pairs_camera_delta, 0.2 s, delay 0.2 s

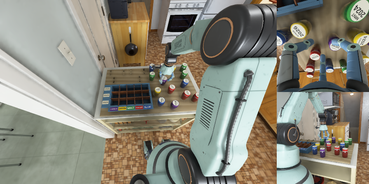R 196 -99 718, 2 53 85, 60 -68 42, 56, tips 0 -36 147, 31 18 146, -32 18 147. Base. Head -4 58. Camera 684, 0 -53 -85

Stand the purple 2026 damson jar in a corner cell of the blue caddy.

position x=+14 y=-24 z=+15 rotation rx=-0.1 ry=-9.9 rz=-14.5 grip=-1 thumb thumb_x=+0 thumb_y=+0 thumb_z=+0 index index_x=+0 index_y=+0 index_z=+1 middle middle_x=+0 middle_y=+0 middle_z=+0 | head pan=-0.1 tilt=-0.1
